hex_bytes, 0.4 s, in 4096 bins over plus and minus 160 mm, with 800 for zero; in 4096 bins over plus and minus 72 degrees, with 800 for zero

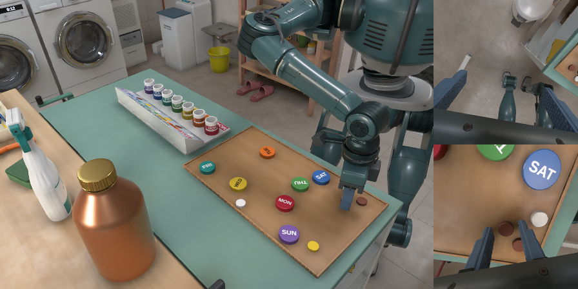R 267 572 516, 1 100 0, 42 0 91, 37. L 516 361 411, 0 100 0, -89 0 45, 110. Base. Camera 596, -3 62 79, 100 5 0

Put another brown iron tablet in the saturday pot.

7FE7FE805800800800B3F800800800800800800000800800800
